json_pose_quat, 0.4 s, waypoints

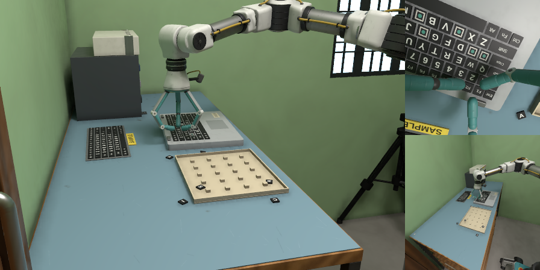R 645 -394 23, 0 0 -100, 17 99 0, 23, tips 0 -18 167, 16 9 167, -16 9 167. Base. Camera 796 733 415, -19 -93 -33, -98 20 0
{"arm": {"position": [0.645, -0.394, 0.023], "rotation": [0.001, -0.085, -0.996, 0.000], "gripper": 0.023, "thumb": [0.000, -0.018, 0.167], "index": [0.016, 0.009, 0.167], "middle": [-0.016, 0.009, 0.167]}, "base": [0.000, 0.000, 0.000]}

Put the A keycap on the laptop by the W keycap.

{"arm": {"position": [0.676, -0.288, 0.017], "rotation": [0.002, -0.395, -0.919, 0.000], "gripper": 0.024, "thumb": [0.000, -0.018, 0.168], "index": [0.016, 0.009, 0.168], "middle": [-0.016, 0.009, 0.168]}}
